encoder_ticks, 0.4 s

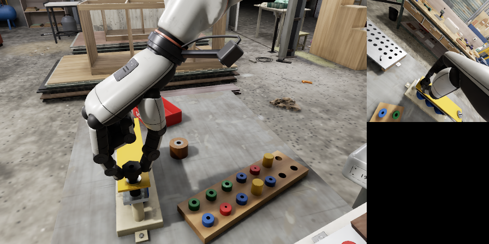R joints 26 23 89 7 39 -37, 711 -250 1003, 0 0 -100, 98 -18 0, 11, tips 21 45 176, 21 90 178, 9 64 89, -15 61 79, -31 59 72. Torso joints 477. Base. Camera 815 68 1284, -48 -71 -52, -83 56 -1
2340,2309,3056,2130,2489,1631,11,21,45,176,21,90,178,9,64,89,-15,61,79,-31,59,72,477,0,0,2048

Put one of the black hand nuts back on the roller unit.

2281,2293,3079,1798,2472,2154,0,21,56,173,23,76,174,9,63,89,-15,61,79,-31,59,72,477,0,0,2048
